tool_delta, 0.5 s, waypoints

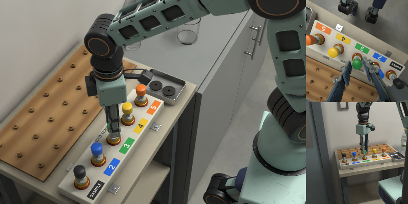R -90 864 678, 0 100 0, 25 0 -97, 35. Camera 961, 1 76 65, 100 -1 0

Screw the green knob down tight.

R500500500500500406500
